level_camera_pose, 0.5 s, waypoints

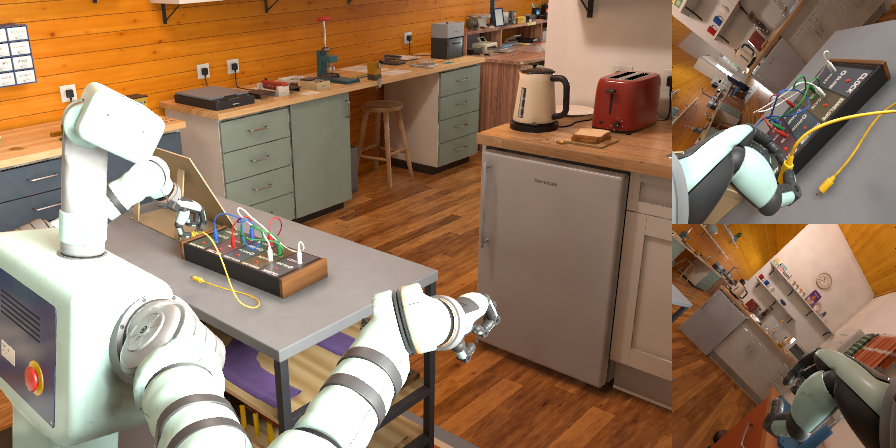R 177 497 851, 36 87 35, 62 -50 61, 12, tips 14 22 90, 14 56 91, 6 37 62. L -362 622 1595, -4 100 4, -63 1 -78, 2, tips 15 -28 90, 16 -47 91, 5 -38 53. Base. Camera 748, -1 35 94, 100 4 0
R544624463536587535562450561012t500500500i500500500m500500500 L409656649496600504437501422002t500500500i500500500m500500500 B500500500

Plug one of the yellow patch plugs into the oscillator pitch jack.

R544624463536587535562450561013m499500499 L419649652522597492462501408000t501487494i502510494
